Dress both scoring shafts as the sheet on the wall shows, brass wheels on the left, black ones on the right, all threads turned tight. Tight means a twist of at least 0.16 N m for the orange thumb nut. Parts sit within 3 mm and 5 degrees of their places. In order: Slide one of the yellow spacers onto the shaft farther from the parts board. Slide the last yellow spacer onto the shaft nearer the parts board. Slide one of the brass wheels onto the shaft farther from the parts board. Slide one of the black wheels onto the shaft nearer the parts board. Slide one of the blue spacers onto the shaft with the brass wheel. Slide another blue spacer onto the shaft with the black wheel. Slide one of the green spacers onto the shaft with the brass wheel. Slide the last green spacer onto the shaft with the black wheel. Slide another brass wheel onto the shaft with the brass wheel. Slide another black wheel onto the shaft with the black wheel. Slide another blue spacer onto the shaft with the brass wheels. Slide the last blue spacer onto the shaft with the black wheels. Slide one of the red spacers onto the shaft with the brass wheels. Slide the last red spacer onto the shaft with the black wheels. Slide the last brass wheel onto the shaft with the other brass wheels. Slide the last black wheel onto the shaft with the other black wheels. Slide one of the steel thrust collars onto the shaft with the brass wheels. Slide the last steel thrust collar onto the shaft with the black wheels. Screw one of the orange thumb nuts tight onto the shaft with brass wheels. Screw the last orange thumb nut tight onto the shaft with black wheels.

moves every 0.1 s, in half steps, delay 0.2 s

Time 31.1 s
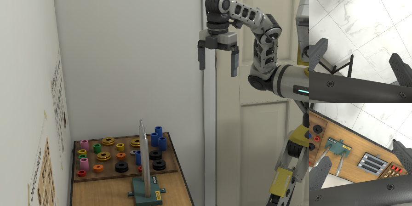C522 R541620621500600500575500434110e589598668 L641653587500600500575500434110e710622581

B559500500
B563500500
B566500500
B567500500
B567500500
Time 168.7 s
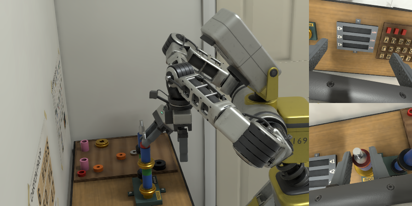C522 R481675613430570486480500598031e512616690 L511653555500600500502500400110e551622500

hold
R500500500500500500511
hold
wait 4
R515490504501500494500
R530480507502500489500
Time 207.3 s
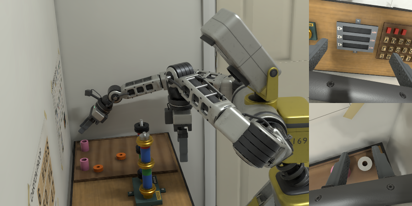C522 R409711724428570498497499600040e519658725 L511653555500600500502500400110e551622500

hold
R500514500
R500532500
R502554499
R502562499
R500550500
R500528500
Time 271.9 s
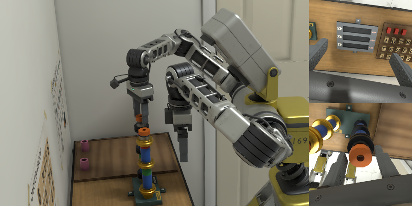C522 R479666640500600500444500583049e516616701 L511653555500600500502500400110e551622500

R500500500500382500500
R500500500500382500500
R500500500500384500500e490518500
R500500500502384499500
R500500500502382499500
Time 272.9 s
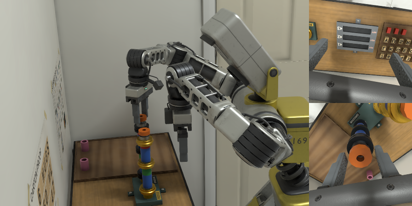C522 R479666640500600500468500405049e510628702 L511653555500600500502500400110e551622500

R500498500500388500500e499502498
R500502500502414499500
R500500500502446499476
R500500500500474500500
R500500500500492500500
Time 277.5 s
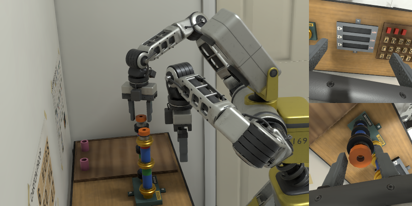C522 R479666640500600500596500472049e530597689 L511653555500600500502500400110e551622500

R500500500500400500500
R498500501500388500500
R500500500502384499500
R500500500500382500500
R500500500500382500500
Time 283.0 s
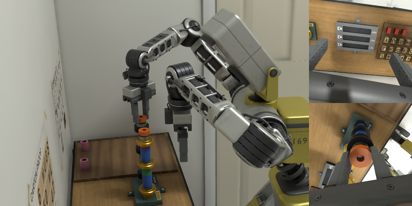C522 R479666640500600500578500563036e525603695 L511653555500600500502500400110e551622500

R500500500500602500500
R500500500500572500500
R500500500500540500500
hold
hold
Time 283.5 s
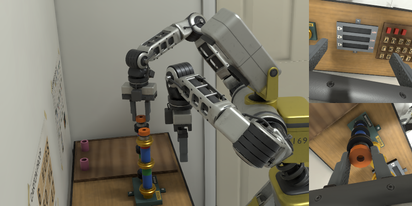C522 R479666640500600500596500473036e529598690 L511653555500600500502500400110e551622500

R500500500500500500500
hold
R500500500500500500513
hold
hold
hold
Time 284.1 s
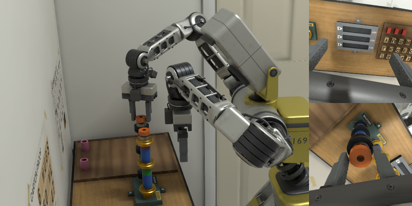C522 R479666640500600500594500467049e529598690 L511653555500600500502500400110e551622500

R500500500500486500500
R500500500500458500500
R500500500500430500500
R500500500500406500500
R500502500500394500500
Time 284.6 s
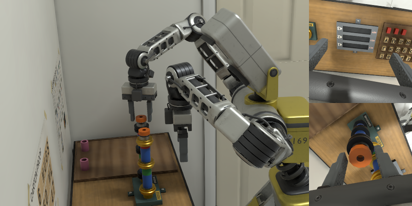C522 R479666640500600500599500488049e528599691 L511653555500600500502500400110e551622500

R500500500500390500500
R500500500500390500500
R500500500500390500500
R500500500500390500500e486524511
R500500500500390500500
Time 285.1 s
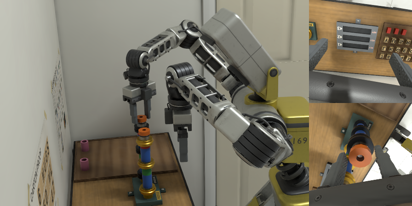C522 R479666640500600500564500577049e522606697 L511653555500600500502500400110e551622500

R500500500500390500500
R500500500500390500500
R500500500500388500500e486520508
R500500500500388500500
R500502500500390500500
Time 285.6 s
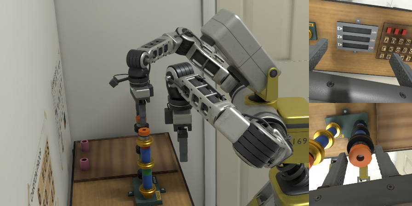C522 R479666640500600500466500594049e518614700 L511653555500600500502500400110e551622500

R500502500500390500500
R500500500500390500500e490520503
R500500500502390499500
R500500500500390500500
R500500500499388498500e490518503
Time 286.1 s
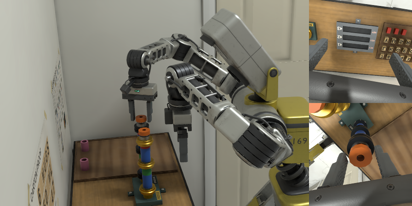C522 R479666640500600500402500518049e514620702 L511653555500600500502500400110e551622500

R500500500500388500500
R499500498500390500500
R500502500502390499500
R500500500500390500500e492516499
R500500500500390500500
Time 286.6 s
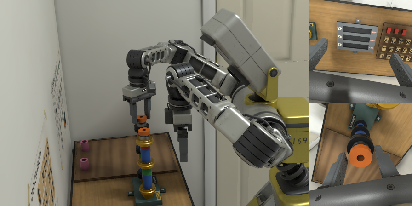C522 R479666640500600500435500424049e511625702 L511653555500600500502500400110e551622500

R500500500500390500500
R500500500500388500500e496506498
R500500500500388500500e503494500
R500500500500406500500
R500500500502434499500
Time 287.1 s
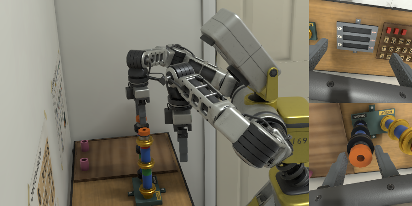C522 R479666640500600500533500406049e510629702 L511653555500600500502500400110e551622500

R500500500500464500476
R500500500500486500500
hold
hold
R500500500500516500500
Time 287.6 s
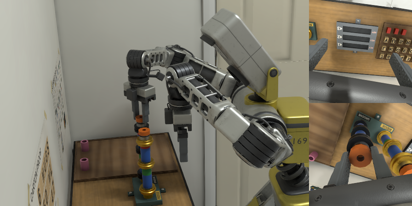C522 R479666640500600500570500428036e509630702 L511653555500600500502500400110e551622500

R500500500500544500500e506488501
R500500500500576500500
R500500500500602500500
R500500500500614500500
R500500500500618500500e512476499
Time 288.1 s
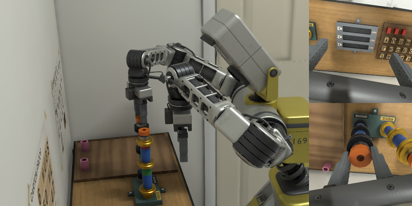C522 R479666640500600500535500406036e510628702 L511653555500600500502500400110e551622500

R500500500500618500500
R500500500500618500500
R500500500500620500500
R500500500500620500500e513474498
R500500500500618500500
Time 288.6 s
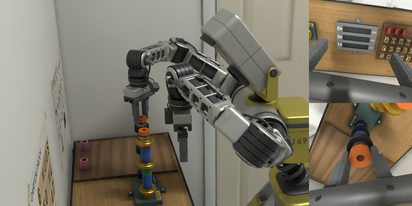C522 R479666640500600500432500427036e513623702 L511653555500600500502500400110e551622500

R500500500500618500500
R500500500500620500500e514474492
R500500500500620500500
R500500500500618500500
R500500500502618499500
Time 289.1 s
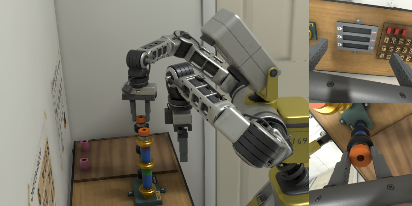C522 R479666640500600500405500530036e516617701 L511653555500600500502500400110e551622500

R500500500500620500500e518470487
R500500500500620500500
R500500500502618499500
R500500500500618500500
R500500500500618500500e521468482
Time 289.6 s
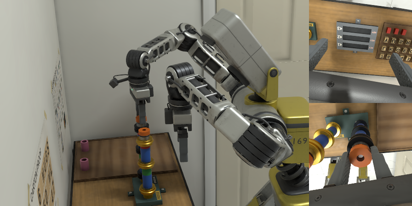C522 R479666640500600500485500599036e520610699 L511653555500600500502500400110e551622500

R500500500502618499500
R500500500500620500500
R500500500500620500500e514484485
R500500500502618499500e504496495
R500500500500618500500
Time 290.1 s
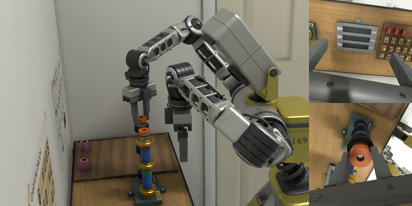C522 R479666640500600500583500556036e526602694 L511653555500600500502500400110e551622500

R500500500500602500500
R500500500502572499500
R501500502500544500500
R501500502500522500500
hold
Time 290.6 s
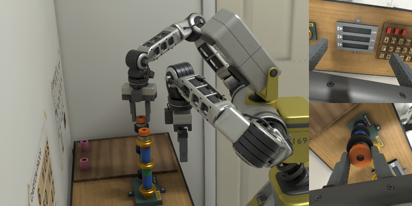C522 R479667639500600500597500475037e528599690 L511653555500600500502500400110e551622500

R500500500
hold
R500500500500502500523
hold
hold
R500500500500500500500
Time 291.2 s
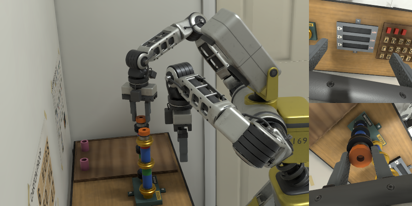C522 R479667640500600500595500469051e529598690 L511653555500600500502500400110e551622500

R500490500
R500476500
R505458506500494500540
R514444515500486500540
R531448534500470500536e520504550
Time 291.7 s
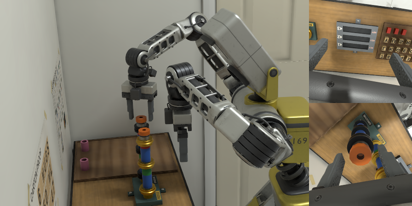C522 R479664640500600500595500469060e529598690 L511653555500600500502500400110e551622500

R551466559500448500500e521522589
R563482575500436500500e523540608
R566486578500432500500e531544602
R555490567502442499500
R540492547502458499500
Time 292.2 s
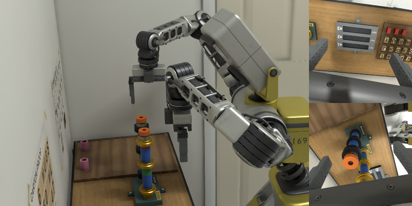C522 R489653651500600500600500505110e535601707 L511653555500600500502500400110e551622500

R525496526502476499500
hold
R501500502
hold
hold
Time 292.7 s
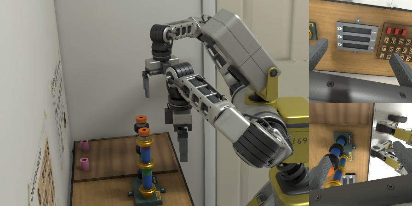C522 R499651662500600500593500538110e541607720 L511653555500600500502500400110e551622500

hold
hold
hold
hold
hold
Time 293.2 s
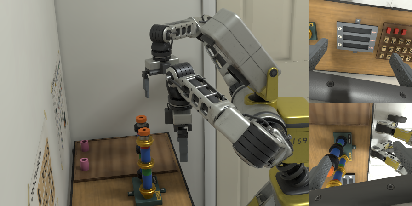C522 R498651662500600500593500537110e541607719 L511653555500600500502500400110e551622500

hold
hold
hold
hold
hold
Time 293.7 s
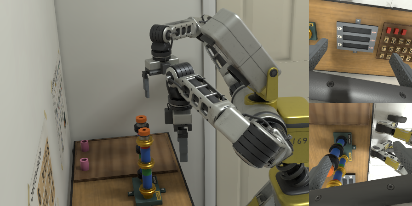C522 R498651662500600500593500537110e541607719 L511653555500600500502500400110e551622500

done
